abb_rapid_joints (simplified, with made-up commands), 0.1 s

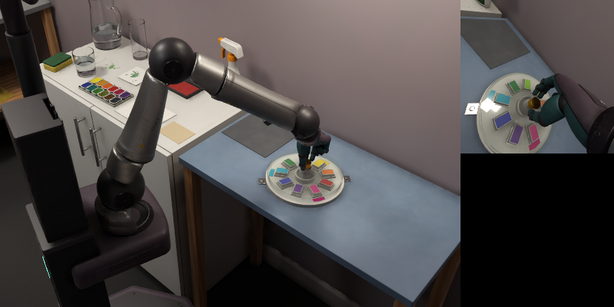R joints 12 26 -11 96 49 47 -86, 567 -79 72, 0 -1 -100, 83 56 -1, 34, tips 15 22 124, 23 72 125, 6 72 125, -10 41 63, -21 39 59. Torso joints 529. Base. Camera -180 -966 1006, 39 68 -62, 87 -50 0
MoveAbsJ [11.5,25.5,-10.9,95.9,49.2,47.0,-86.0], v10, fine, tool0;
g_MoveTo 34.2;
Set_thumb [15.4,22.5,124.0];
Set_index [23.5,71.8,125.2];
Set_middle [5.8,71.6,125.0];
Set_ring [-10.3,40.6,63.1];
Set_little [-21.3,39.0,58.7];
Set_torso [529.3];
Set_base [0.0,0.0,0.0];

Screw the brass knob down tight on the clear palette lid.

MoveAbsJ [17.8,35.4,-5.7,80.0,42.5,72.7,-109.3], v800, fine, tool0;
g_MoveTo 34.1;
Set_thumb [14.9,22.0,124.0];
Set_index [23.5,72.2,125.3];
Set_middle [5.8,71.5,124.9];
Set_ring [-10.3,40.6,64.4];
Set_little [-21.2,39.1,59.5];
Set_base [0.1,-0.2,0.0];
